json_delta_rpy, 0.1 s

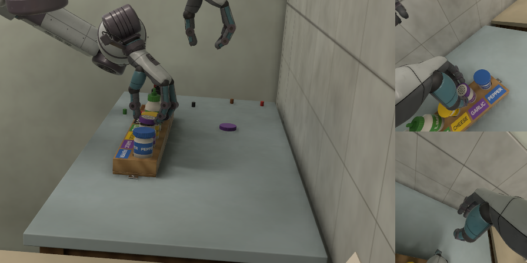R 778 68 337, 0 0 -100, 100 3 0, 46, tips 21 24 153, 34 91 154, 9 91 154. L 641 44 129, -8 -7 -99, -99 7 7, 40, tips 21 -27 153, 34 -88 155, 9 -88 155. Base. Camera 1040 -1432 554, -17 94 -29, 98 20 7

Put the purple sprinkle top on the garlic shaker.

{"left": {"position": {"x": -0.5, "y": -0.3, "z": -2.8}, "rotation": {"roll": -0.1, "pitch": -0.3, "yaw": 0.0}, "grip": 0.22}}
